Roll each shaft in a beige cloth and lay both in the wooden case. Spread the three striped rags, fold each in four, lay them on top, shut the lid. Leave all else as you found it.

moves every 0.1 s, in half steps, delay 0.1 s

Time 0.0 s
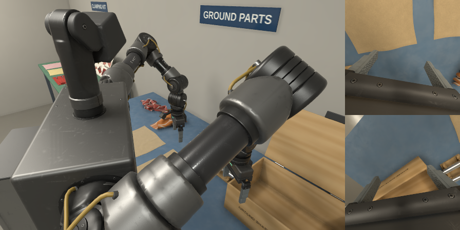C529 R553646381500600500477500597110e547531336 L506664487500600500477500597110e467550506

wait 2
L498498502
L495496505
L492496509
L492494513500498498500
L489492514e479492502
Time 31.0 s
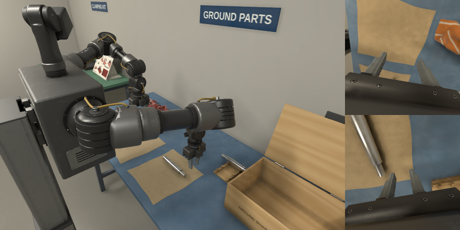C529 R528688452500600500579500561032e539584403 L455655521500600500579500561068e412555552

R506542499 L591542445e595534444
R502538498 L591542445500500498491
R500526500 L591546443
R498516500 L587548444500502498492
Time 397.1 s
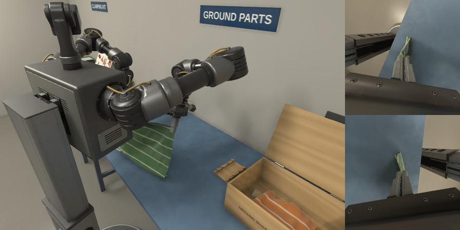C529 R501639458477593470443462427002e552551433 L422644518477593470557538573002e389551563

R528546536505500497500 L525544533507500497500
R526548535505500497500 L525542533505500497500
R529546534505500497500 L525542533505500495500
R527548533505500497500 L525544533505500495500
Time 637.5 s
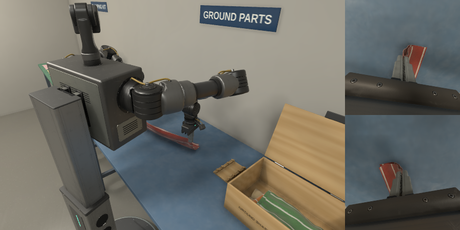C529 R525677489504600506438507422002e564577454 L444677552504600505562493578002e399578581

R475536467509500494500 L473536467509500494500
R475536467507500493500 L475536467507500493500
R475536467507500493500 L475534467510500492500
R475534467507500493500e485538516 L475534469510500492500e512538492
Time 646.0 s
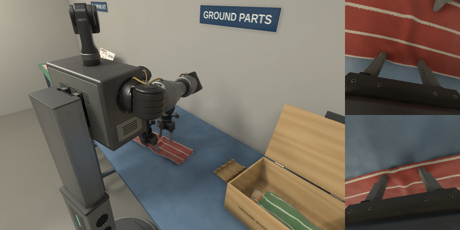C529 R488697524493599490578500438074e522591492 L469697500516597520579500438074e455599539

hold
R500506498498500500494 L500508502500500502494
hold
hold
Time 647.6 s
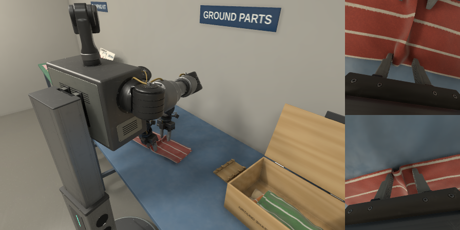C529 R487697524493599491578500438040e522591492 L469697500516597520579500439041e455599538

hold
hold
R502506498500500500494 L500508502502500502494
hold
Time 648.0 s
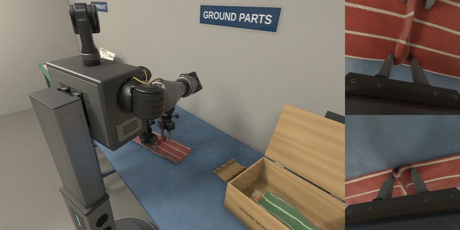C529 R487697524492599490578500438035e522591492 L469697500516597520579500439035e455599539

hold
hold
R500506500498500500495 L500508502500500502495
hold
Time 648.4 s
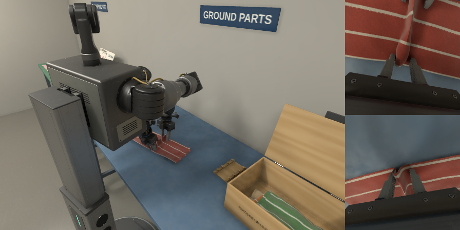C529 R487697524493599491579500438029e522591492 L469697500516597521579500439030e456599538

hold
hold
R502506500500500500494 L497508504500500500494
hold
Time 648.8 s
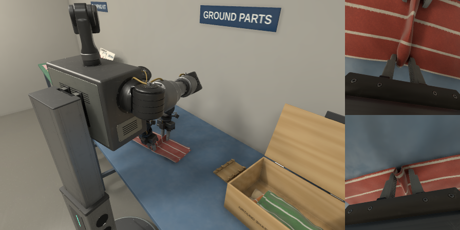C529 R487697524493599490579500438024e521591492 L469697500516597520579500439024e455599539

hold
hold
R500506498498500500494 L500508502502500502494
hold
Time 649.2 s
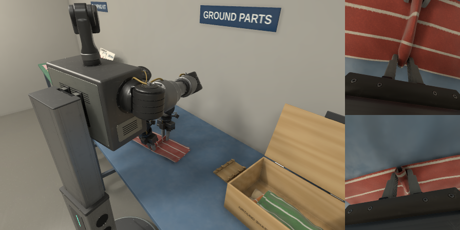C529 R487697524493599491579500438018e522591492 L469697500516597520579500439018e455599539

hold
hold
R502506500500500502494 L500508502500500502495
hold
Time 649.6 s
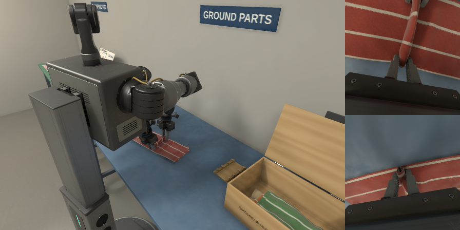C529 R487697524493599490579499438013e521591492 L469697500516597521579500439013e455599538

hold
hold
R500506500498502500494 L497508504500500500493
R500506500498502500494 L497508504500500500493
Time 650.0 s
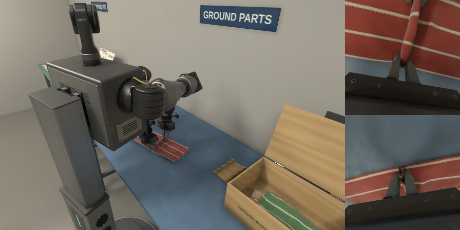C529 R487697525492599490579500438006e522591492 L469697500516597520579500439008e455599539

L500508502
R502508498500500500500
hold
R502506498500500500490 L500508502502502502490
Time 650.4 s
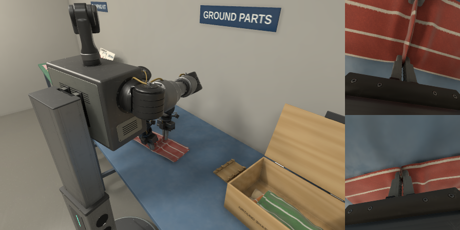C529 R487697525493599490578500438006e522591492 L469697500516597520579500439006e455599539

hold
hold
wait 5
L500508502500500500500
hold
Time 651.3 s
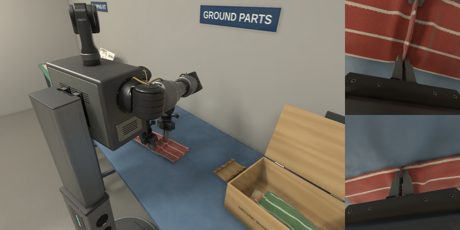C529 R487697524493599491578500438005e522591492 L469697501515597521579501438004e455599538

hold
hold
R500494498498500500500 L500494500
R500480498 L500480500
R502468500e506468503 L502468500
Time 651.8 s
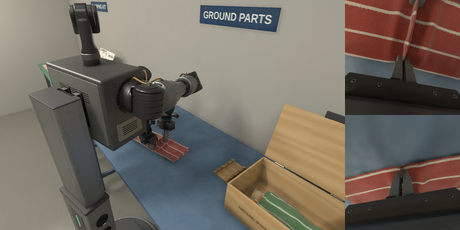C529 R487696524493599490578499438004e522591492 L469696501516597520579500438004e455599539

R502462500 L500462500
R500460500498500498500 L500460498
R498458500 L500458500e513454498
R500458500 L502458500e520436491
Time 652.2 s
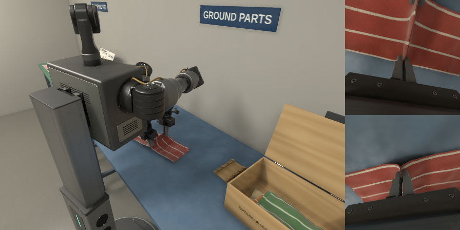C529 R488689524494599490578499438004e523585492 L469689501516597520579500438004e457593539

R502454500 L502454502500500500500e515438497
R504448501 L502448500498500500500e506444501
R504444501498500500500 L502444500
R504442503 L504442503498500498500
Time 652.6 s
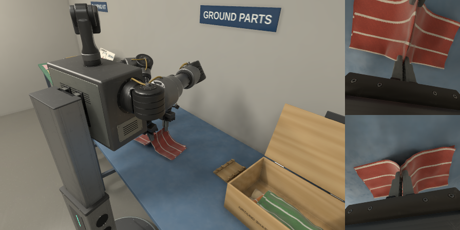C529 R488679524494599489578498438004e525578492 L469679501516597520579499438004e459582538

R502442502 L504442503e502434498
R504442503498500498500 L504442503e504420491
R506442503 L506442501500500500500e499424494
R509444497 L508444499498500500500e492436501
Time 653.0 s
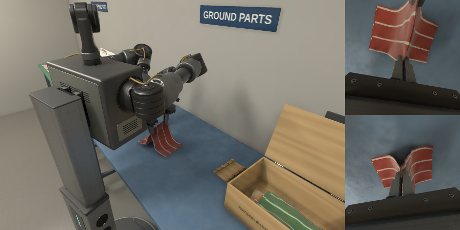C529 R489667525495599488578497438004e526569491 L470667501517597519579498438004e460568538

R513440498 L513442498498500498500
R519444497 L519446495496500497500
R526450492 L526450492497500495500
R532452490498500500500 L532452490495500495500
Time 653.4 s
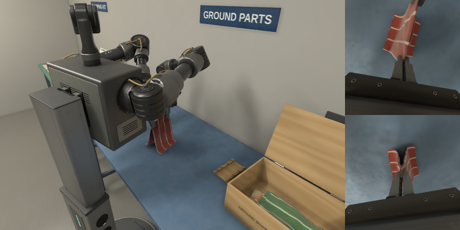C529 R492656525495599488578497438004e528561489 L473656501519597518579496438004e458556538

R537456486 L537454486495500493500
R542462481498500498500 L542462481495500493500
R543470477 L544470479495500493500
R545480474 L547480474495500493500
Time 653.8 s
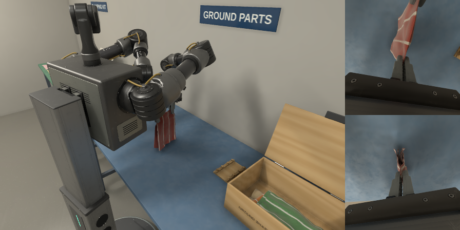C529 R499648522496599488578496438004e533554485 L480648498523596515578491439004e456550539

R548488472 L548488472495500493500
R548496470498500500500 L546496470495500493500
R546498470 L546500470495500493500
R541500473498500498500e527488472 L542500471495502493500
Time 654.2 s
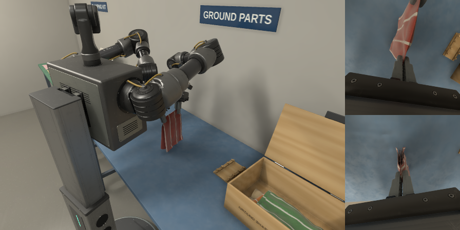C529 R508646516496599487578495438004e541552478 L490645492527596511578485439004e458549536

R534500478 L535500476495500495500
R521500485 L521498487
L507500495498500498500
R500500500
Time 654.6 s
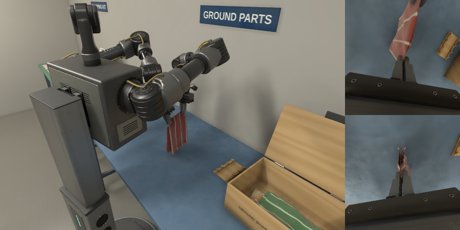C529 R514646512497599487578495438004e545550474 L496645488529595509578482440004e460551533

hold
hold
hold
hold
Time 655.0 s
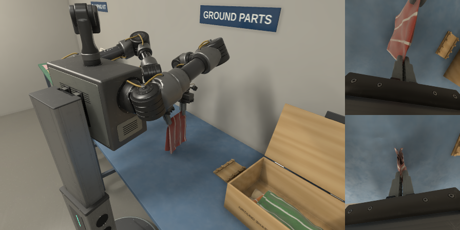C529 R514646512497599487578494438004e545550474 L496646488530595509577481440004e460552533

hold
hold
R498510502 L498510502
R498520502502500502500 L496520501
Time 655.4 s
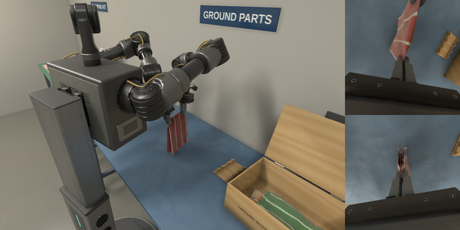C529 R514646512497599487578494438004e545550474 L496646488530595509577481440004e460552533

R495526503 L493526503
R493526507502500502500 L493526507
R484524511502500502500 L484522511502500500500
R477520516502500502500 L477518516502500502500e497504508
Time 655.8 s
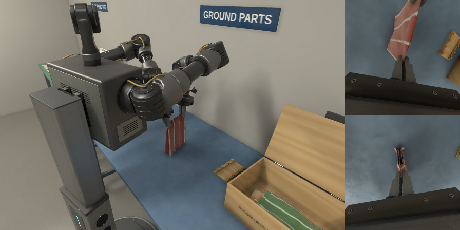C529 R513651513495599488578496438004e545554475 L495651489530595509577481440004e460555534

R468514523504500503500 L468516521502500502500
R463514524 L463516524503500505500
R461514526502500502500 L461516526
R461516526502500502500 L461516526503500505500
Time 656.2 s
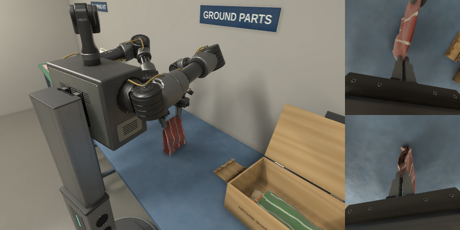C529 R507654517494599489578498438004e542557478 L488654494528595511578484439004e459556537

R463520526502500502500 L463518526
R463524524504500503500 L463522524503500505500
R466528522 L464530522
R466532520504500503500 L466534520
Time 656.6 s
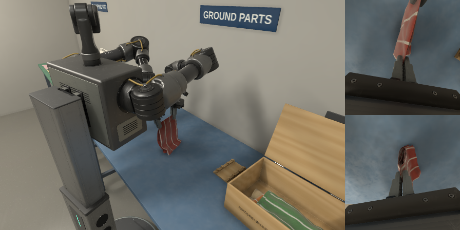C529 R500658522492599490578501438004e537561483 L481658499525596512578487439004e457559540

R468536519 L468536519502500502500
R468538519502500502500 L470536519
R468540519502500502500 L470538519502500502500
R470538519504500503500 L468538519502500502500
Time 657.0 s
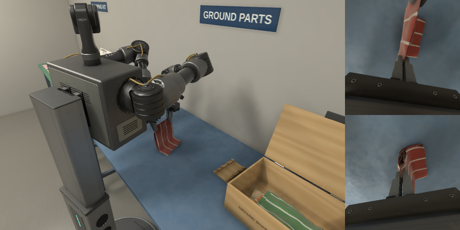C529 R493665526490599491578502438004e532567487 L475665503524596513578489439004e456565544

R470538519504500503500 L468538519
R471538517 L468538519502500502500
R469538517502500502500 L471538517
R468538519504500503500 L471538517502500502500e490530510
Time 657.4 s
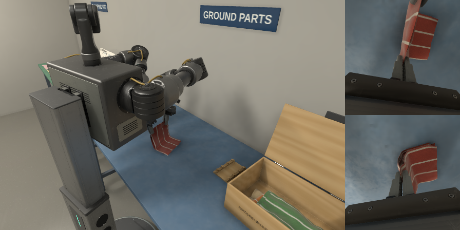C529 R487673530489599493578504438004e527574491 L468673506523596514579490439004e453572547

R468538519504500503500 L468538519
R470538519504500503500 L468538519504500501500
R470538519 L468538519
R468538519502500502500 L470538519502500502500
